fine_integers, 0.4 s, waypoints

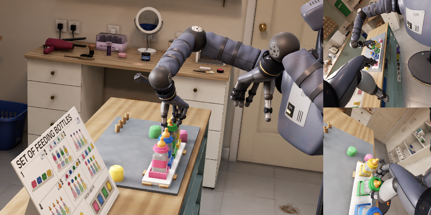R 461 -238 135, 0 -1 -100, -79 -61 0, 42, tips 15 18 124, 24 75 125, 6 76 125, -10 43 56, -22 42 51. L 371 200 342, 0 0 -100, -9 100 0, 96, tips 15 12 123, 21 -106 124, 4 -106 125, -13 -107 122, -28 -104 102. Camera 1022 1429 784, -29 -91 -32, -96 28 7
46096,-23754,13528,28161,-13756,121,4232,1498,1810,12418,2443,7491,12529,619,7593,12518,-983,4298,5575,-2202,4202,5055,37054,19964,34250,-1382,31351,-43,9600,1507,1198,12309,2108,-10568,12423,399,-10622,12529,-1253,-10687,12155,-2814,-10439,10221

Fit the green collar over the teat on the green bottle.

46092,-23684,12594,28238,-13785,56,2758,1607,3781,12022,2301,6368,12339,592,6567,12217,-993,4320,5567,-2168,4204,5046,37050,19991,34208,-1388,31351,-44,9600,1508,1198,12309,2108,-10568,12423,399,-10622,12529,-1253,-10687,12155,-2814,-10439,10221
